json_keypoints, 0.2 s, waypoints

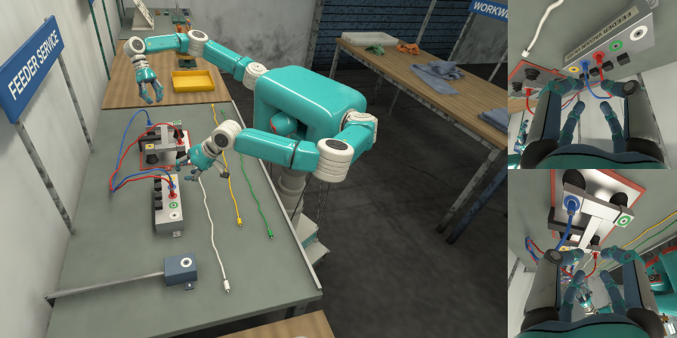R 460 -444 198, 1 54 -84, -64 65 41, 37, tips 0 -25 123, 25 0 123, 0 26 123, -25 0 123. L 578 -1 171, 34 -53 -77, 41 82 -39, 37, tips 0 25 123, 25 0 123, 0 -26 123, -26 0 123. Base. Camera 926 654 782, -54 -55 -63, -75 66 7
{"right": {"points": [459.1, -509.2, 299.4, 478.1, -462.8, 186.6, 441.3, -425.7, 210.3], "thumb": [0.0, -25.2, 123.3], "index": [25.1, 0.0, 123.5], "middle": [0.0, 25.6, 123.0], "ring": [-25.2, 0.0, 123.2]}, "left": {"points": [537.5, 62.6, 263.6, 590.2, 22.3, 159.6, 566.5, -25.0, 181.7], "thumb": [0.0, 25.2, 123.4], "index": [25.3, 0.0, 123.0], "middle": [0.0, -25.5, 123.2], "ring": [-25.7, 0.0, 123.0]}, "base": [0.0, 0.0, 0.000]}

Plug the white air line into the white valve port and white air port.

{"right": {"points": [455.6, -459.4, 318.6, 472.6, -429.2, 200.2, 437.2, -387.9, 219.7], "thumb": [0.0, -25.3, 123.3], "index": [25.4, 0.0, 123.6], "middle": [0.0, 26.0, 123.0], "ring": [-25.4, 0.0, 123.2]}, "left": {"points": [547.7, 85.5, 286.4, 596.5, 58.1, 176.4, 569.4, 9.2, 191.8], "thumb": [0.0, 25.3, 123.4], "index": [25.1, 0.0, 123.6], "middle": [0.0, -25.5, 123.1], "ring": [-25.4, 0.0, 122.9]}, "base": [-0.8, 0.0, 0.001]}
